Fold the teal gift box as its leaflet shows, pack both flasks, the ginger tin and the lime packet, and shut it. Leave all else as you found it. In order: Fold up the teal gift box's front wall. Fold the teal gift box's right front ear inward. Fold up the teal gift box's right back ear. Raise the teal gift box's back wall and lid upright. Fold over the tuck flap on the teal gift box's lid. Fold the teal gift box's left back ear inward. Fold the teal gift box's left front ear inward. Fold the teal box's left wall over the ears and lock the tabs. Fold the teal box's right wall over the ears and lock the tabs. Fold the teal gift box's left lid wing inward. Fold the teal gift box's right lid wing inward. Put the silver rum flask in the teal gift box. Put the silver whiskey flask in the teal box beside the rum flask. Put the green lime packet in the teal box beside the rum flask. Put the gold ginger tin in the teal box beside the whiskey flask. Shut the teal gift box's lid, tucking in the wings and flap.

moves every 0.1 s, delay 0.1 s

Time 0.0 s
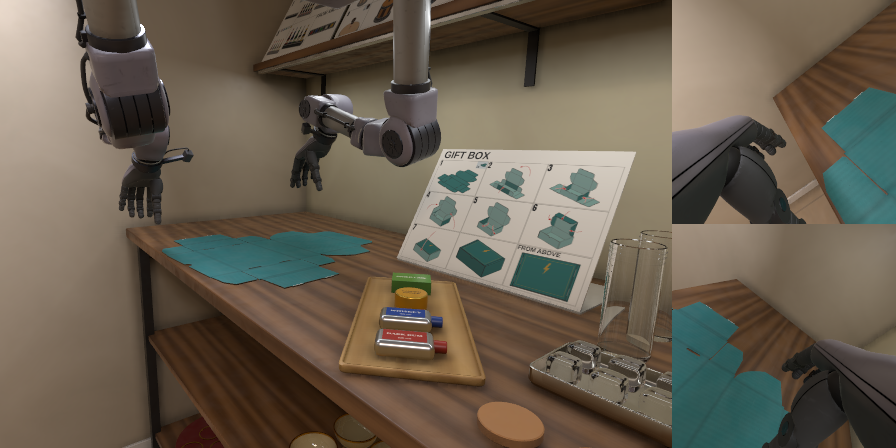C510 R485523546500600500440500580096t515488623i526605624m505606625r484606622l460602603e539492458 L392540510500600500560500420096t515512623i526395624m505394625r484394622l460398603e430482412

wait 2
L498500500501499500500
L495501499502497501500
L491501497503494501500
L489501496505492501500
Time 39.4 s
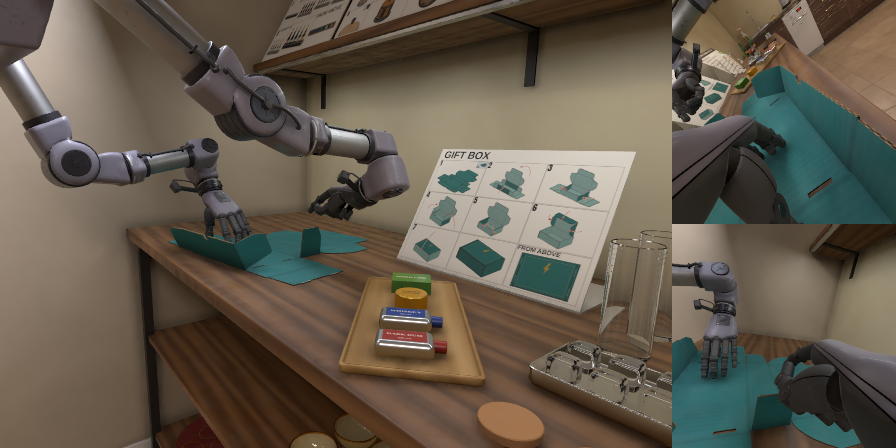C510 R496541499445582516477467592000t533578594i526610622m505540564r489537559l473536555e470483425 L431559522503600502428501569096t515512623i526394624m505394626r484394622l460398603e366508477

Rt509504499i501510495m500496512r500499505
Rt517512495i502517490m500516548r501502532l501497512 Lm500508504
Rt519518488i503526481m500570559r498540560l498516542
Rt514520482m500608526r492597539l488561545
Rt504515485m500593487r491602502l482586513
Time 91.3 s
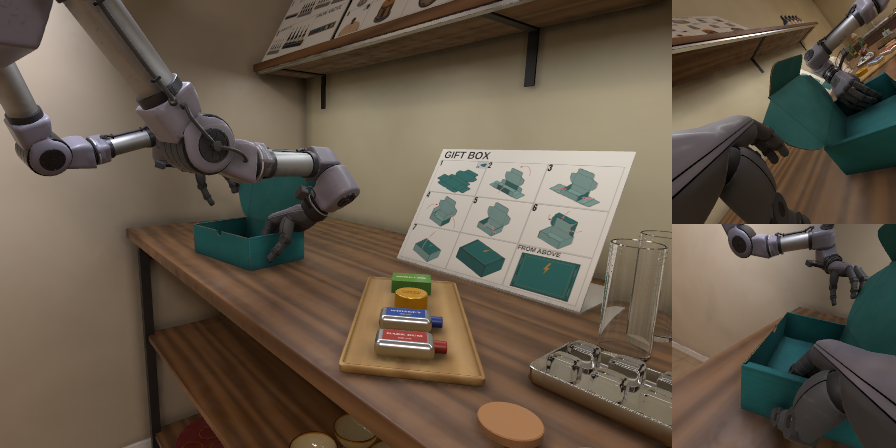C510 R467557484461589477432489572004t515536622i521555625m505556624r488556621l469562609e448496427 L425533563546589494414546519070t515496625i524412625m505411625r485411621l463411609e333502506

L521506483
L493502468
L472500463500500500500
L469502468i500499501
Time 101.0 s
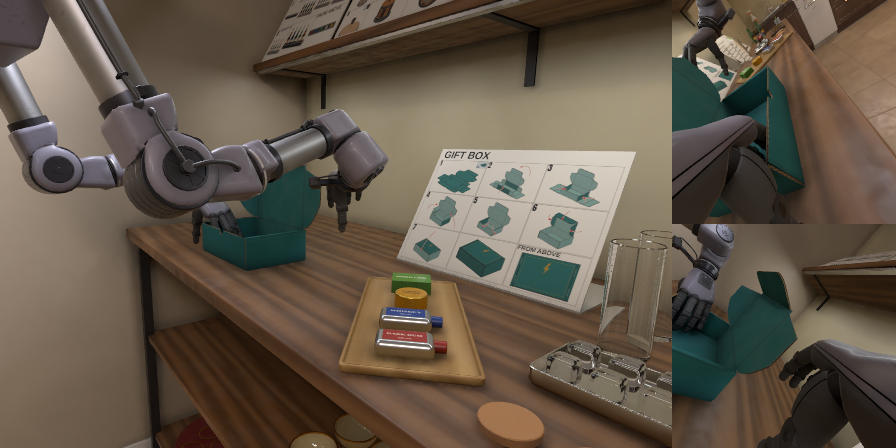C510 R506532484498587549483452586070t515504624i524589625m505589626r485590621l464586610e452507387 L424559521500600503420498560096t515512623i526395624m505394625r484394622l460397603e359511472

R469503478
R472504474
R477504480
R488503489
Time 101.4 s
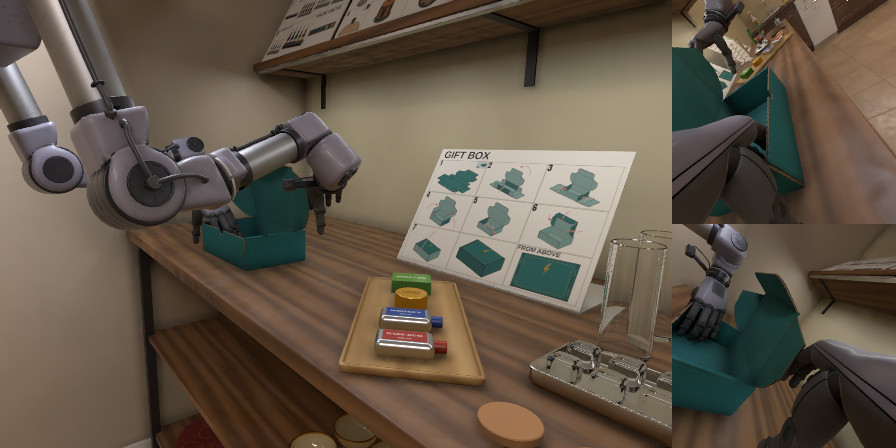C510 R494534480499587548483452586070t515504624i524589625m505589626r485590621l464585610e442511381 L424559521500600503420498560096t515512623i526394624m505393626r484394622l460397603e359511472

R496501496 Lm500501502
hold
hold
hold
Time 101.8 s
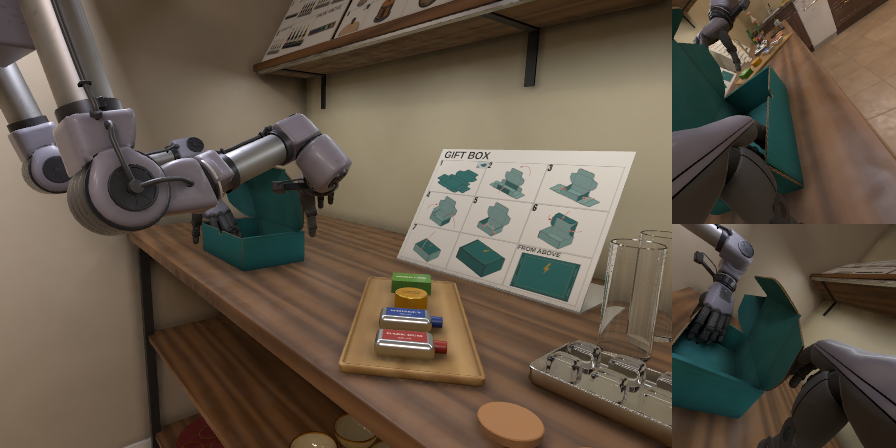C510 R491534478498587549483452586070t515504624i524589625m505589626r485590621l464586610e440511379 L424559521500600503420498560096t515512623i526394624m505393625r484394622l460397603e359511472

hold
Lm500502503
hold
hold
hold
Ri500501500
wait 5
Lm500503502
hold
Lm500503503
hold
hold
hold
hold
Lm500503504
hold
hold
hold
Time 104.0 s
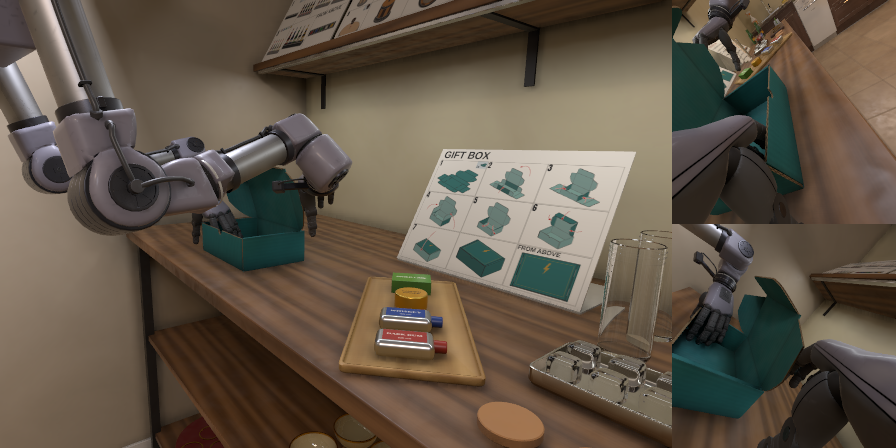C510 R491534478498587549483452586070t515504624i524589625m505589626r485590621l464586610e440511379 L424559521500600503420498560096t515512623i526394624m505394625r484394622l460397603e359511472

hold
Ri500500499
hold
R498502497
R490506489502503503500
R480512481505506506500i500500501
R472514482506505507500
R472511492505502506500i500497501
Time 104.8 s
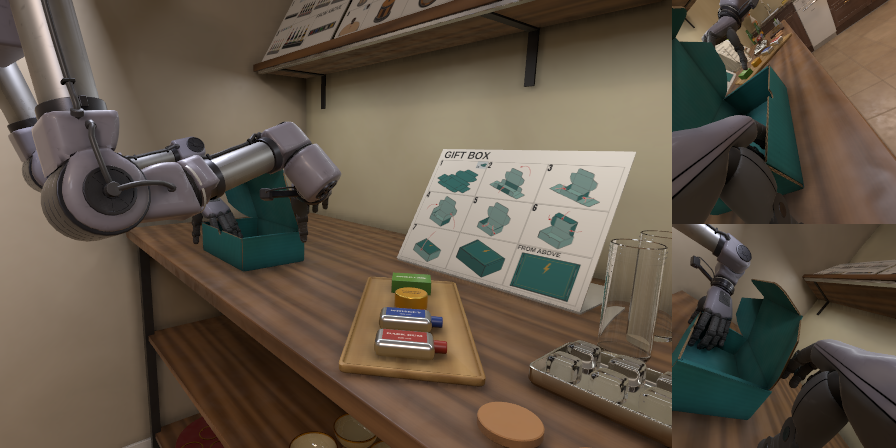C510 R486537474496585553491447584072t515504624i525592625m505589626r485590621l464586610e436512373 L424559521500600503420498560096t515512623i526394624m505394625r484394622l460397603e359511472

R473505505505500506500i500497500
R474501515506499507500i500498500
R479496523506500507500i500499500
R487492528505500506500
